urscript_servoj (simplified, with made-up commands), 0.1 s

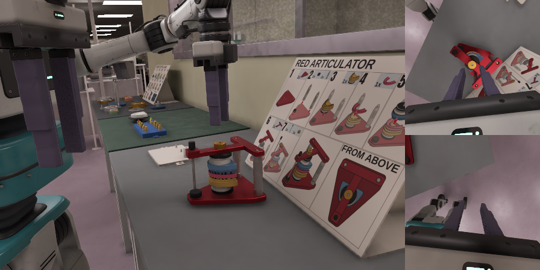R joints -27 122 50 120 124 -91 52, 345 -275 1138, 0 0 -100, -3 -100 0, 43. L joints 103 16 -86 73 100 -100 -141, 517 68 1098, 1 0 -100, 33 94 0, 38. Torso joints 405. Base. Camera 557 -610 1238, -11 96 -25, 99 10 -7
right: servoj([-0.4752, 2.1318, 0.8757, 2.0878, 2.1561, -1.5892, 0.9140])
right: rq_move(170)
left: servoj([1.7991, 0.2823, -1.5091, 1.2812, 1.7403, -1.7494, -2.4598])
left: rq_move(179)
set_torso([0.405])
set_base([0.000, 0.000, 0.0000])

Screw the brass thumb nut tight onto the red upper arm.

right: servoj([-0.4753, 2.1326, 0.8761, 2.0868, 2.1567, -1.5896, 0.9136])
left: servoj([1.8211, 0.2725, -1.5053, 1.2578, 1.7559, -1.7694, -2.4687])
set_base([0.000, 0.000, 0.0001])
